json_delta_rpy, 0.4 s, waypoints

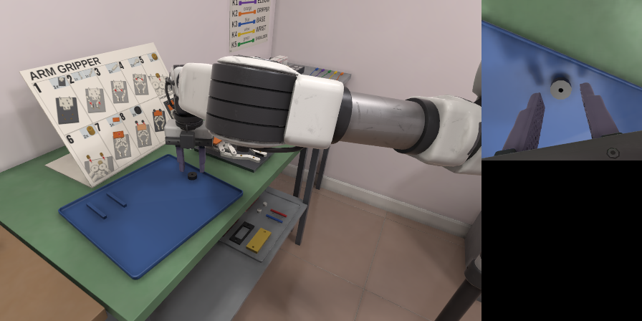R 795 15 42, 0 0 -100, -86 -51 0, 40. Base. Camera 362 499 467, 43 -73 -53, -85 -53 4

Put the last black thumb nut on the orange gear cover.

{"arm": {"position": {"x": 1.3, "y": 0.4, "z": -24.0}}, "base": {"forward": -0.1, "left": 0.0, "turn_left": 0.0}}
